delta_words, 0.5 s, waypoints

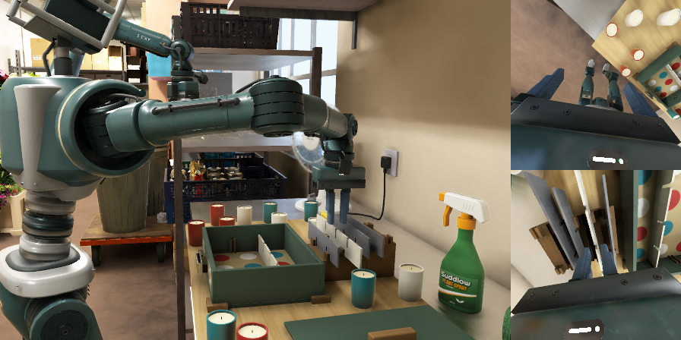R 188 270 960, 0 100 0, -98 0 -19, 19. L -214 75 1297, 0 100 0, 62 0 -79, 110. Base. Camera 407, 0 16 99, 100 -1 0

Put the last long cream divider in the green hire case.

R down 35 tipaway 0
